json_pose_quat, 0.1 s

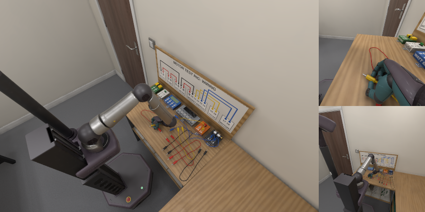R 435 10 816, -47 16 -87, 31 95 0, 5, tips 18 30 105, 19 57 107, 6 44 74, -10 40 66, -21 39 59. Base. Camera 174 -523 1862, 33 50 -80, 78 -62 -7
{"arm": {"position": [0.435, 0.010, 0.816], "rotation": [0.253, -0.152, -0.954, -0.042], "gripper": 0.005, "thumb": [0.018, 0.030, 0.105], "index": [0.019, 0.057, 0.107], "middle": [0.006, 0.044, 0.074], "ring": [-0.010, 0.040, 0.066], "little": [-0.021, 0.039, 0.059]}, "base": [0.000, 0.000, 0.000]}

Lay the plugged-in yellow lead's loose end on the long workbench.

{"arm": {"position": [0.434, 0.009, 0.816], "rotation": [0.254, -0.152, -0.954, -0.040], "gripper": 0.000, "thumb": [0.019, 0.038, 0.104], "index": [0.020, 0.050, 0.104], "middle": [0.006, 0.043, 0.071], "ring": [-0.010, 0.040, 0.063], "little": [-0.021, 0.039, 0.057]}}
